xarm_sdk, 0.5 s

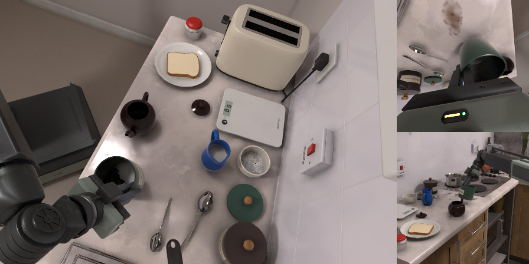R 311 -720 92, 59 19 -79, -30 95 1, 8. Camera 293 -872 703, 34 33 -88, 87 -46 17
arm.set_servo_cartesian([310.7, -719.8, 91.6, 179.4, 38.1, -162.8])
arm.set_gripper_position(58)

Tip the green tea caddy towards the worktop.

arm.set_servo_cartesian([313.8, -718.3, 56.7, 179.5, 22.9, -163.1])
arm.set_gripper_position(0)
